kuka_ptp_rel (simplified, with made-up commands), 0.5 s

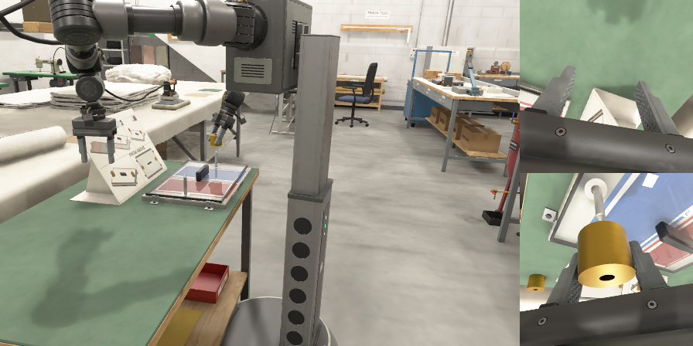R joints 65 61 -114 127 -22 -33 74, 370 -249 138, 29 38 -88, -80 60 0, 51. L joints 93 51 -117 109 -66 -6 75, 459 367 207, 0 0 -100, 95 32 0, 69. Torso joints 928. Base. Camera -355 1291 553, 30 -90 -31, -95 -32 3

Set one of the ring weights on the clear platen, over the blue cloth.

R: PTP_REL {A1 -4.86, A2 -1.68, A3 0.20, A4 -4.80, A5 5.04, A6 0.93, A7 -4.87}
R: GRIP(40.7)
L: PTP_REL {A1 -0.01, A2 -0.01, A3 0.00, A4 -0.05, A5 0.01, A6 0.02, A7 -0.03}
